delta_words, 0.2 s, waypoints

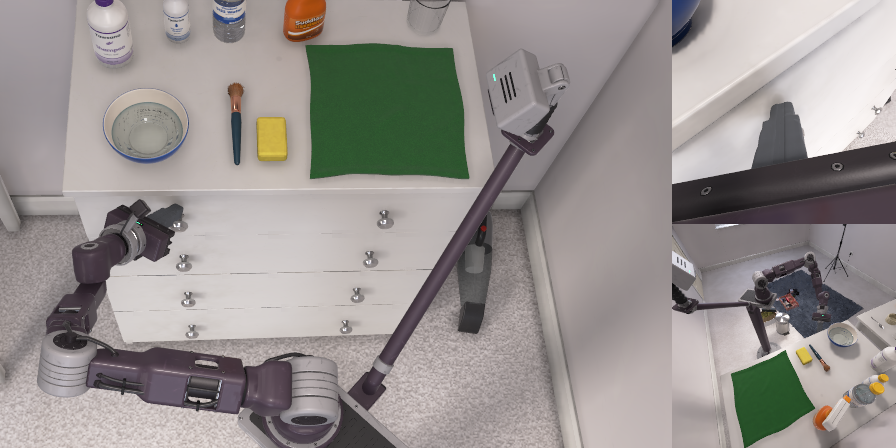R -141 1443 726, 43 61 67, 87 -9 -48, 0. Camera 2328, 10 89 44, 99 -11 0

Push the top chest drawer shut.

R up 3 away 3 tipaway 0
